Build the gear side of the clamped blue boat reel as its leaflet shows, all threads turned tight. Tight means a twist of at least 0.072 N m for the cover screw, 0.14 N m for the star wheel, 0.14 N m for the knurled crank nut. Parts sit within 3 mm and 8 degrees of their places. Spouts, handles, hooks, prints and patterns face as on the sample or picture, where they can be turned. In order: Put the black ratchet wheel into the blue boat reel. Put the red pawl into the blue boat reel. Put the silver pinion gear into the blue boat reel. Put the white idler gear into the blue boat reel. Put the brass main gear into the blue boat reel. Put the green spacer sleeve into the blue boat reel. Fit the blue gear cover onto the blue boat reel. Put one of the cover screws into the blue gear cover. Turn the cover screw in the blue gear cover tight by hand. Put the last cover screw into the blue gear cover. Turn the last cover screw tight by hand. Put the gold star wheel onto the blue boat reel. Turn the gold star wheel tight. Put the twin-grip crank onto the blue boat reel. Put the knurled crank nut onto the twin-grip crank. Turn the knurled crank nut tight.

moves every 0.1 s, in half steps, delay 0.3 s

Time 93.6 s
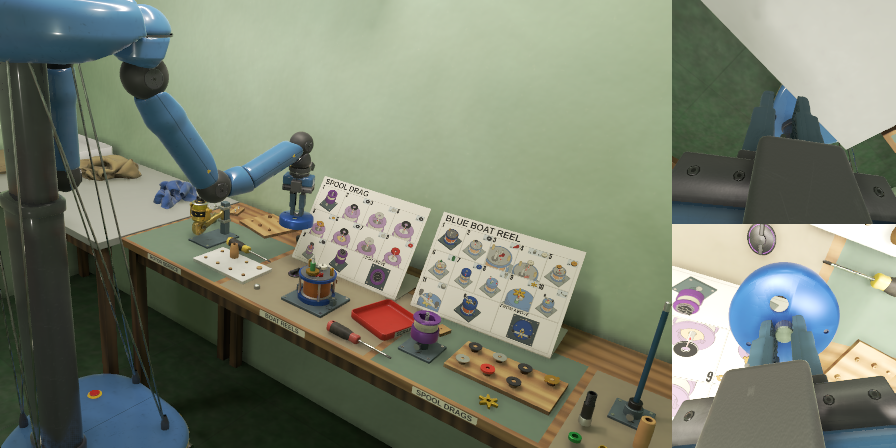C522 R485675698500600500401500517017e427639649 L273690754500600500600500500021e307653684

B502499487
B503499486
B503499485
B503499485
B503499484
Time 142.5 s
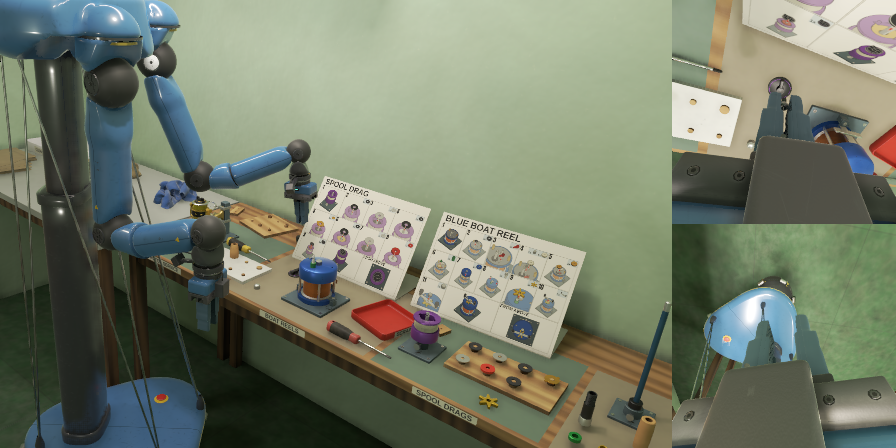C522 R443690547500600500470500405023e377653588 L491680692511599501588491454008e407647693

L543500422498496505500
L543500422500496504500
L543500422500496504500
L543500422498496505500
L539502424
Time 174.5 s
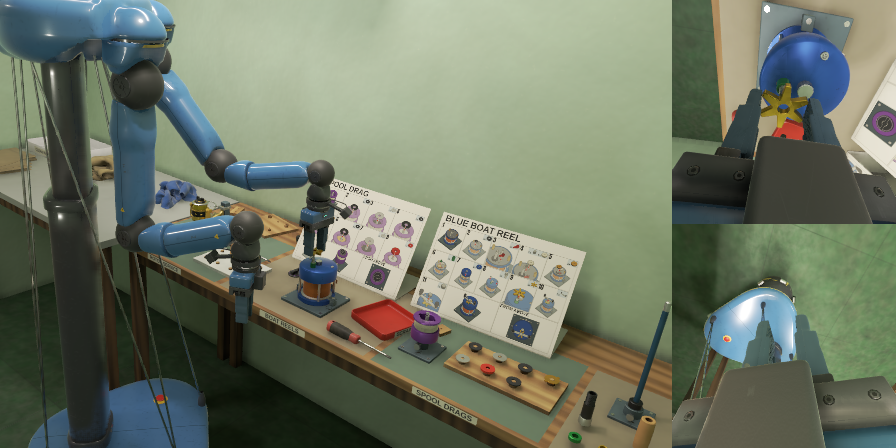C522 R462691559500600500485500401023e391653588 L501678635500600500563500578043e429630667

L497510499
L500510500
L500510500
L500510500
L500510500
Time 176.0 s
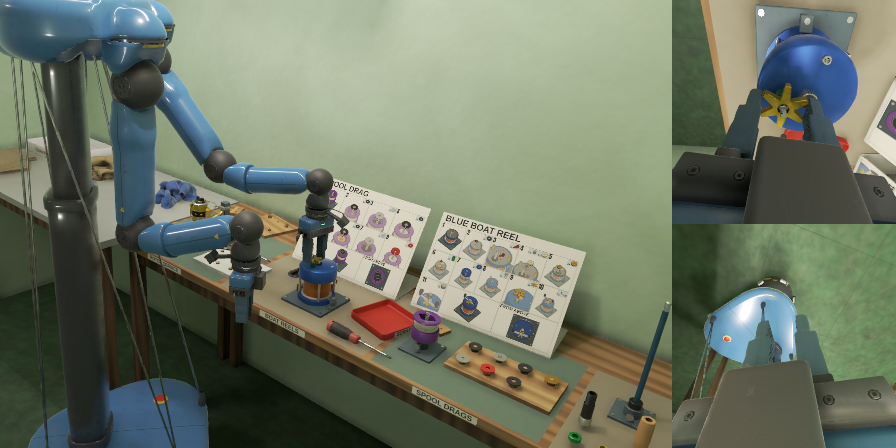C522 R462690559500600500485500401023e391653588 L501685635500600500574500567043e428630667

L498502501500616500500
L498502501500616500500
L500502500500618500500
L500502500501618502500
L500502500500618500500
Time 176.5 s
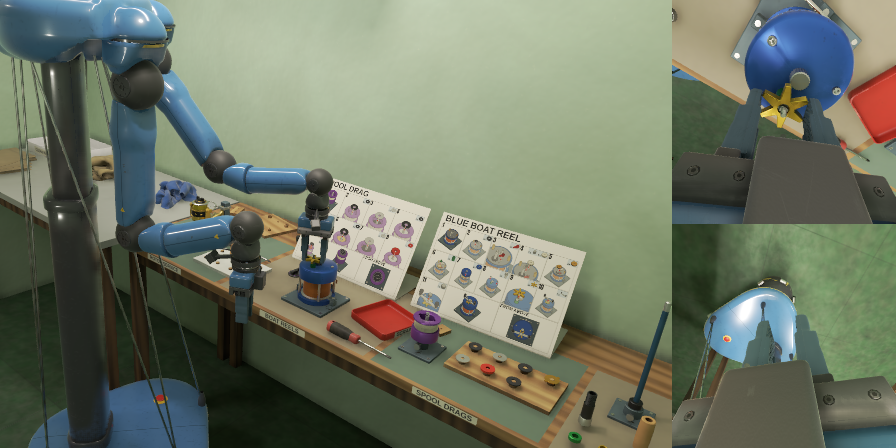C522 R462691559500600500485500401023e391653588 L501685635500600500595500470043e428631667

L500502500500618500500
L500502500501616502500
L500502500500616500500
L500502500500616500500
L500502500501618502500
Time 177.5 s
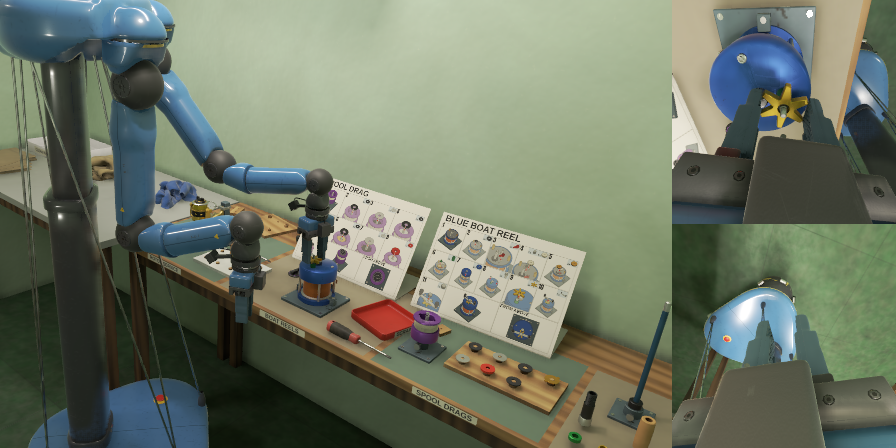C522 R462690559500600500485500401023e391653588 L501685635500600500417500444043e428630667

L500500500500618500500
L500500500500618500500
L499500498500616500500
L499500498500616500500
L499500498500616500500
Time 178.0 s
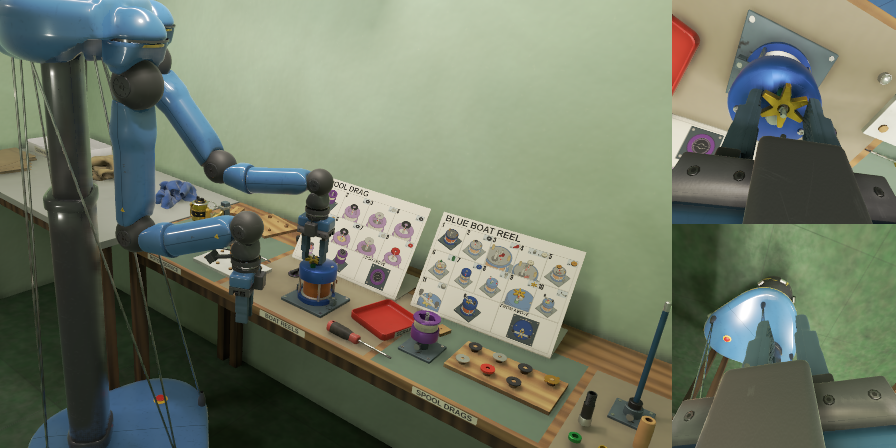C522 R462690559500600500485500401023e391653588 L501685635500600500413500550043e428630667

L499500498500610500500
L500500500500578500500
L500500500500544500513
L500500500500518500500
hold
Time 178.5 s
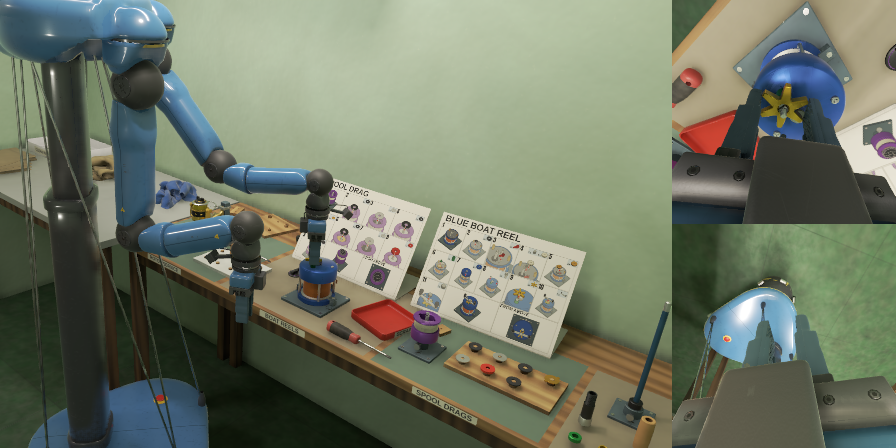C522 R462690559500600500485500401023e391653588 L501685635500600500500500600043e428630667

L500500500500500500500
hold
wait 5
L500500500500470500500
L500500500500436500500
L498500501500410500500
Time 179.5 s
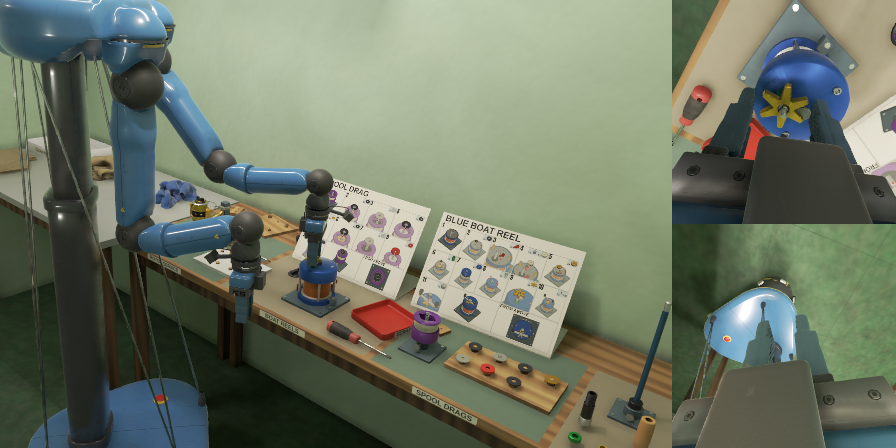C522 R462690559500600500485500401023e391653588 L501685635500600500513500599056e428630667

L498500501500394500500
L500500500500388500500
L500498500500386500500
L500498500500384500500
L500500500500384500500
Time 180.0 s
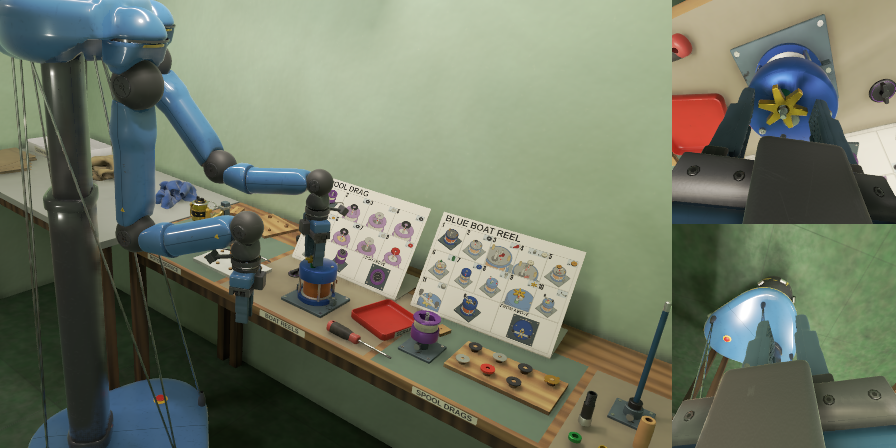C522 R462691559500600500485500401023e391653588 L501685635500600500451500587056e428630667

L500500500500386500500
L498500501500386500500
L498500501500384500500
L500498500500384500500
L500498500500386500500
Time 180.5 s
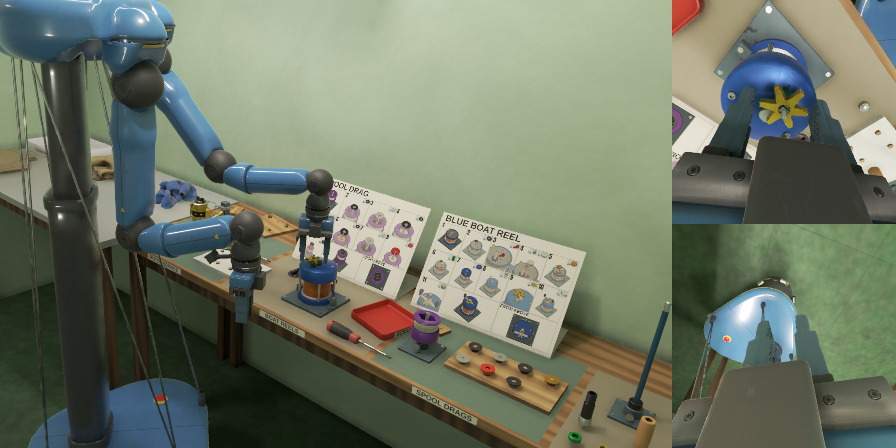C522 R462691559500600500485500401023e391653588 L501685635500600500400500496056e428630667

L500500500500386500500
L500500500500384500500
L500500500500384500500
L500500500500386500500
L500498500500386500500
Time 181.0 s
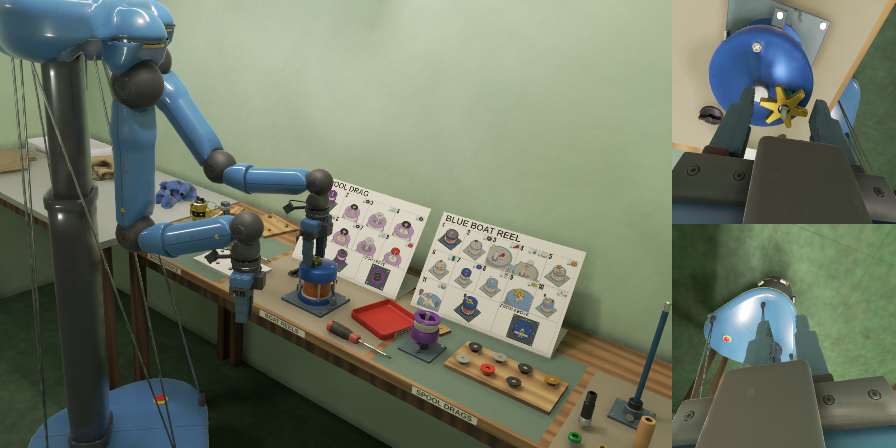C522 R462691559500600500485500401023e391653588 L501685635500600500449500414056e428631667

L500498500500384500500
L498500501500384500500
L498500501500386500500
L500500500500386500500
L500498500500384500500
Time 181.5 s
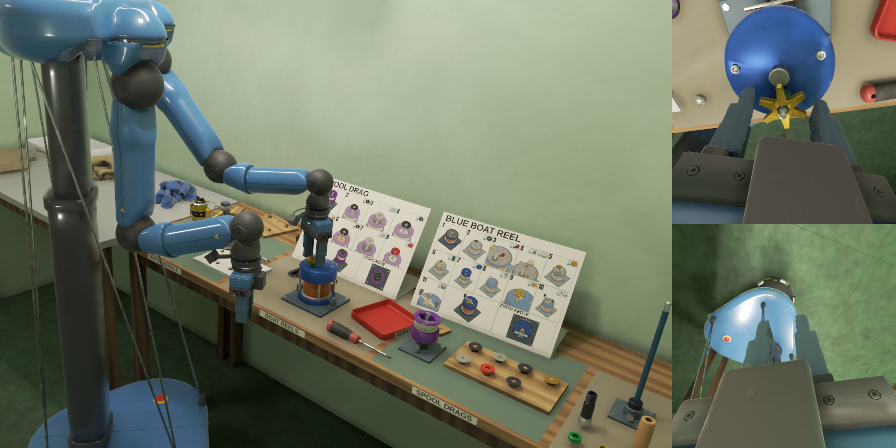C522 R462691559500600500485500401023e391653588 L501685635500600500554500416056e428630667

L500498500500390500500
L500500500500422500500
L500500500500458500482
L500500500500482500500
hold
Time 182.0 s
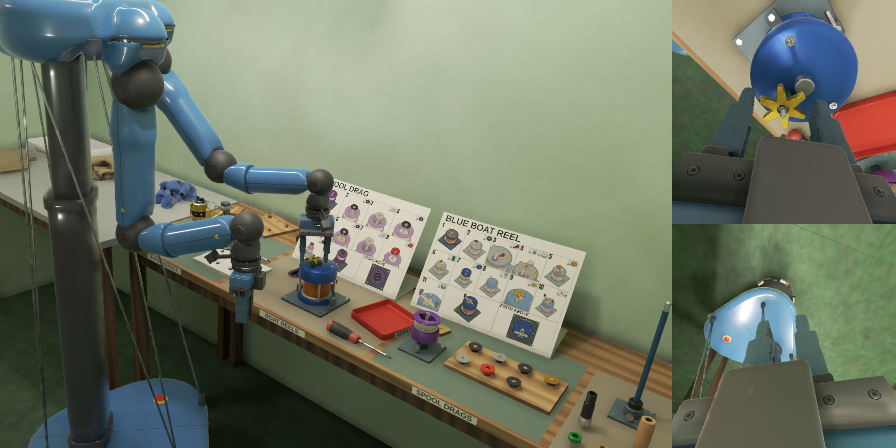C522 R462691559500600500485500401023e391653588 L501685635500600500598500519056e428630667

hold
hold
hold
hold
hold
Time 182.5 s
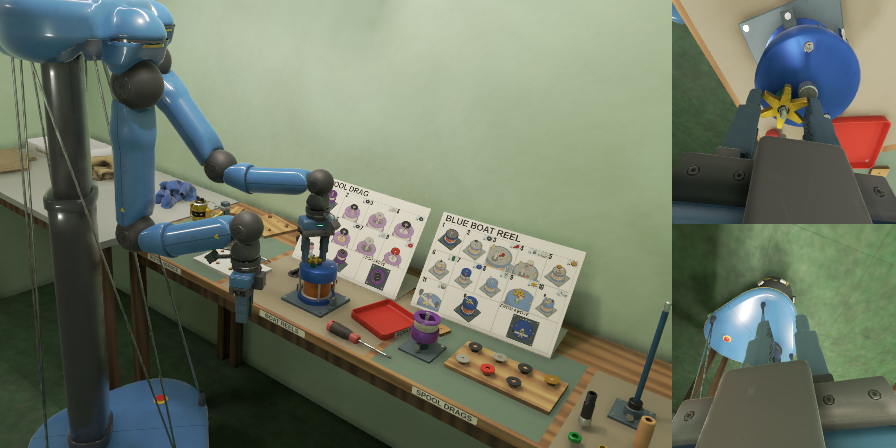C522 R462690559500600500485500401023e391653588 L501685635499600500592501538043e428630667

L500498500501532497500
L500498500499566498500
L500500500500588500500
L500500500500606500500
L500500500500614500500
L500500500500614500500
L500500500500614500500
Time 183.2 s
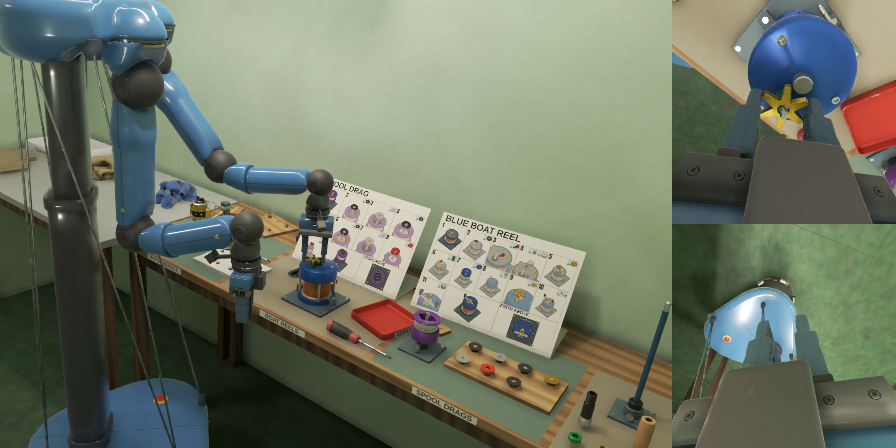C522 R462690559500600500485500401023e391653588 L501685635500600500599500486043e428630667

L500500500500616500500
L500500500498616501500
L500500500498614501500
L498500501500616500500
L498500501500616500500
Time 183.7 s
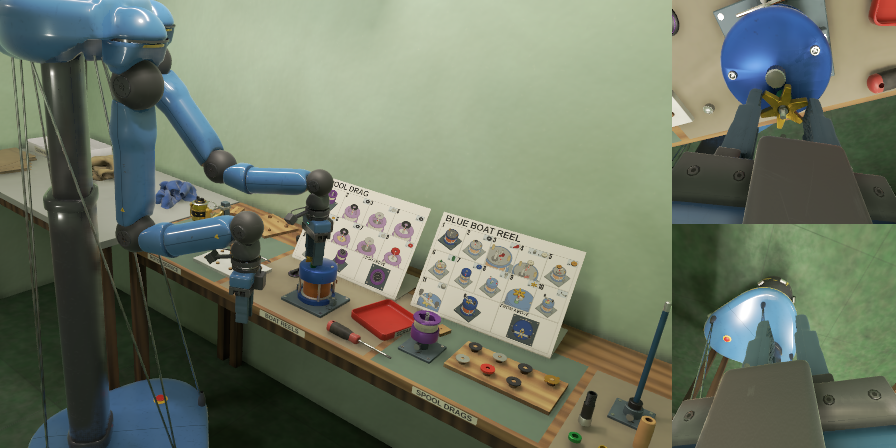C522 R462691559500600500485500401023e391653588 L501685635500600500532500405043e428630667

L498500501500614500500
L498500501500614500500
L498500501501616502500
L500500500501616502500
L500500500500614500500
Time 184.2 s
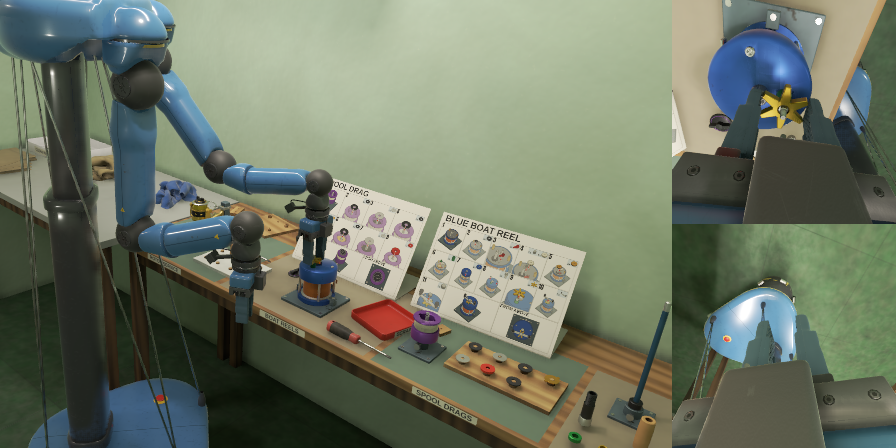C522 R462691559500600500485500401023e391653588 L501685635500600500430500429043e428631667

L501500502500614500500
L501500502501616502500
L501500502501616502500
L501500502501616502500
L501500502501616502500
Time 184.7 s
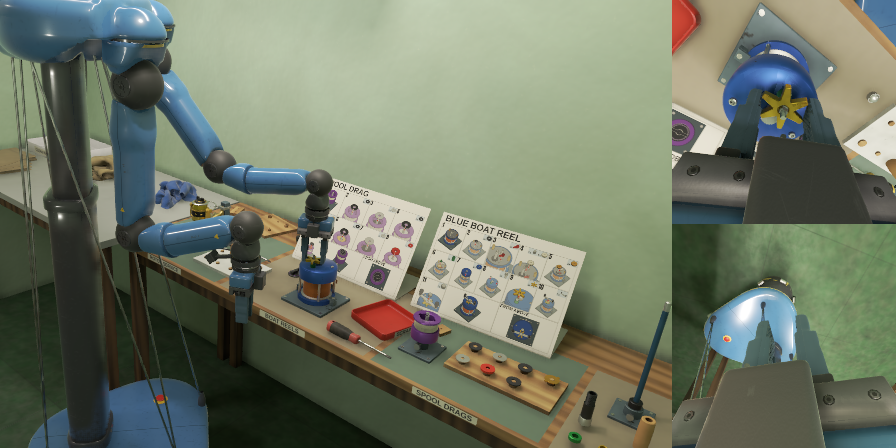C522 R462690559500600500485500401023e391653588 L501685635500600500405500530043e428630667

L501500502501616502500
L501500502500608500500
L501500502500576500500
L500500500500542500513
L500500500500518500500
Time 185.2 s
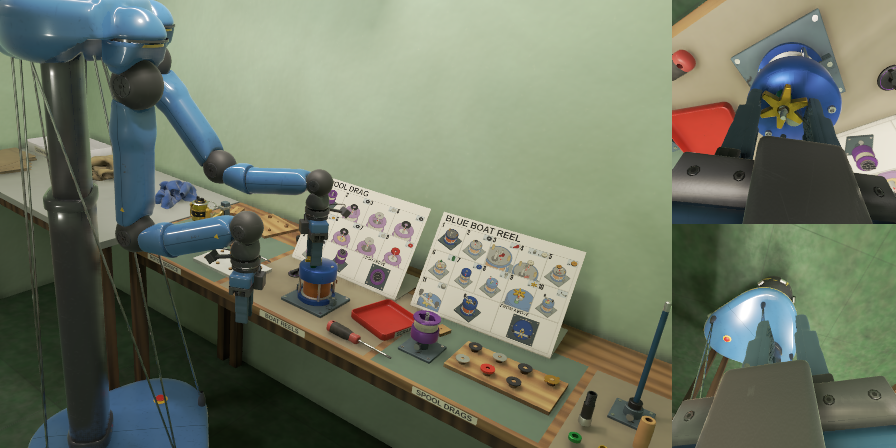C522 R462690559500600500485500401023e391653588 L501685635500600500484500599043e428630667

hold
hold
L500498500500500500500
hold
hold
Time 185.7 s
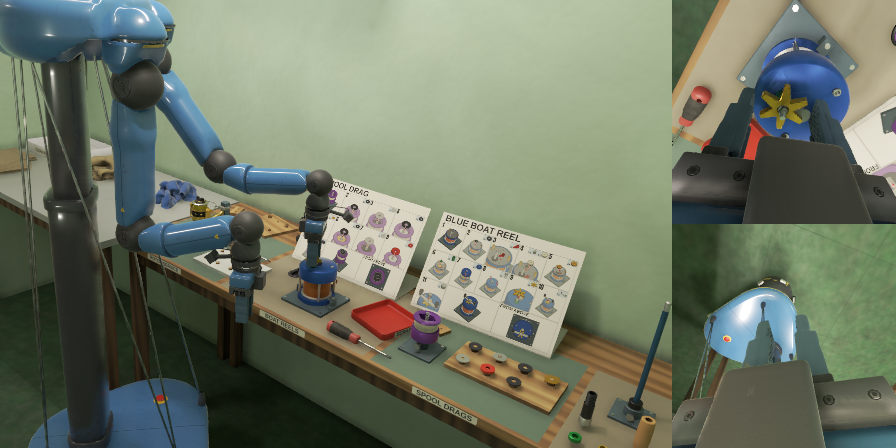C522 R462691559500600500485500401023e391653588 L501685635500600500513500599056e428630667

hold
L500500500500470500500
L500500500500436500500
L500500500500410500500
L500500500500394500500
L500500500500386500500
L498498501500384500500
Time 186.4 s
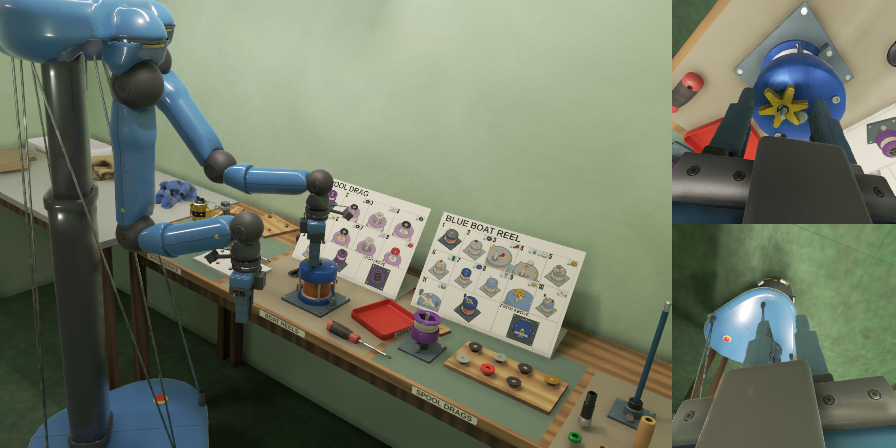C522 R462691559500600500485500401023e391653588 L501685635500600500489500599056e428630667

L498498501500386500500
L500500500501386502500
L500500500501384502500
L500500500502384499500
L500500500502386499500
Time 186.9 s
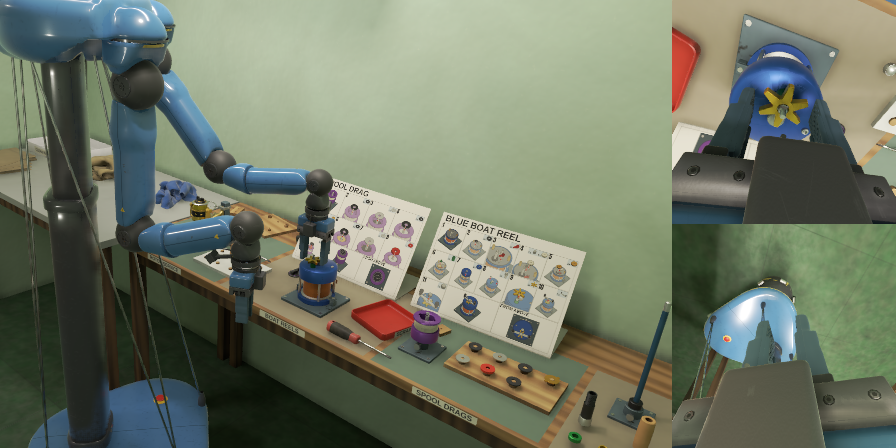C522 R462691559500600500485500401023e391653588 L501685635500600500408500539056e428631667

L500498500500386500500
L500498500500384500500
L500500500500384500500
L500500500500386500500
L500498500499386498500
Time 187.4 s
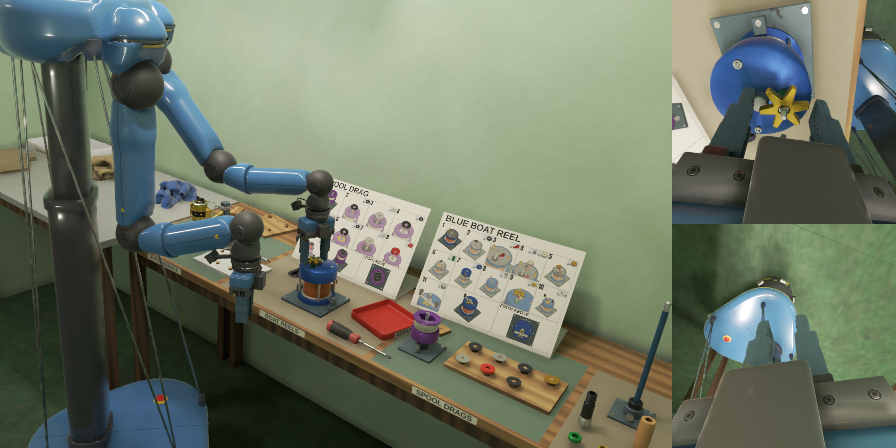C522 R462691559500600500485500401023e391653588 L501685635500600500424500435056e428630667

L500498500500384500500
L498500501500384500500
L498500501500386500500
L500500500500386500500
L500500500500384500500
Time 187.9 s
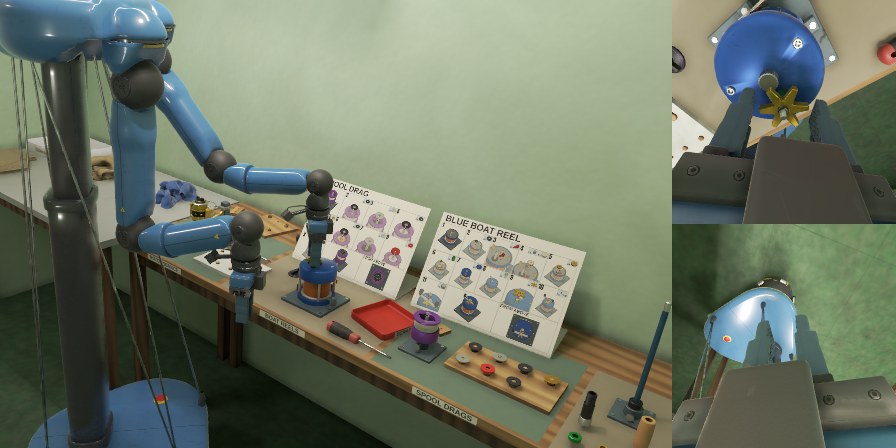C522 R462691559500600500485500401023e391653588 L501685635500600500524500403056e428630667

L500500500500386500500
L500500500500386500500
L500498500500390500500
L500498500500422500500
L500500500502458499482
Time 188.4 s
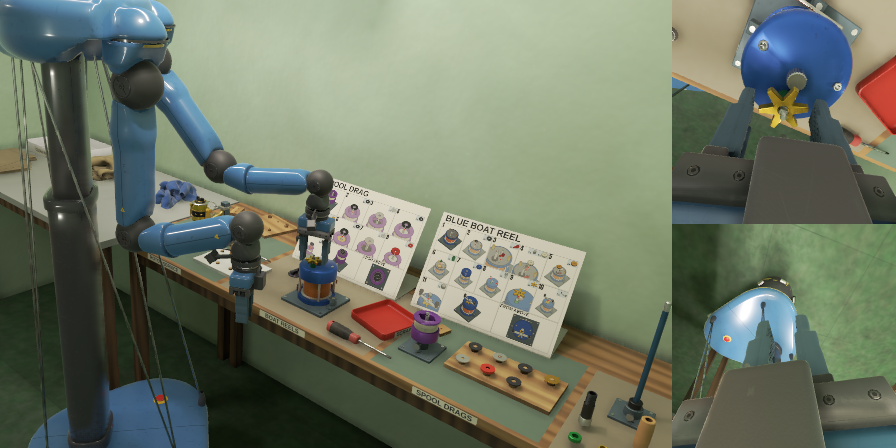C522 R462691559500600500485500401023e391653588 L501685635500600500597500477056e428630667

L499500498502482499500
hold
hold
hold
hold
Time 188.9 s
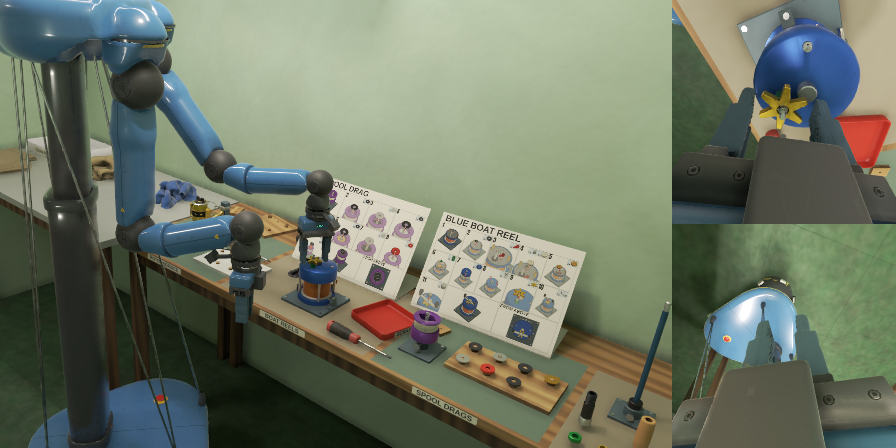C522 R462691559500600500485500401023e391653588 L501685635500600500592500538056e428630667

hold
hold
L499500503500530500500
L499500503500564500500
L499500503500590500500
L501500502498608501500
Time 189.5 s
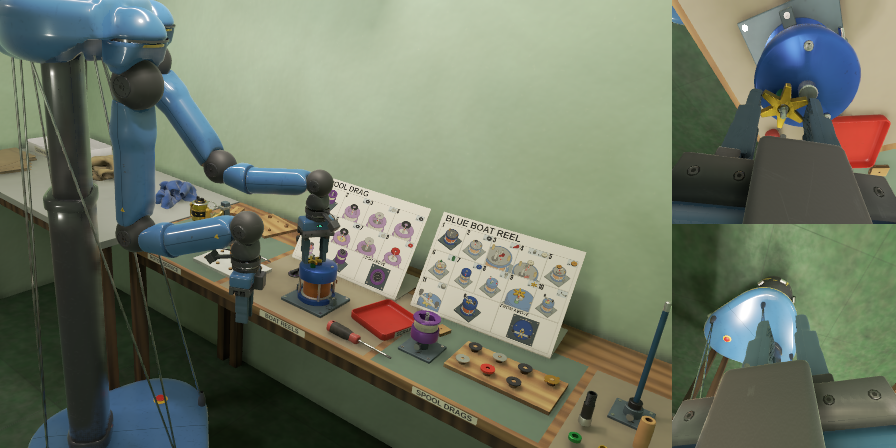C522 R462691559500600500485500401023e391653588 L501685635500600500594500535043e428630667

L501500502498614501500
L501500502500614500500
L501500502500614500500
L501500502500616500500
L501500502500616500500
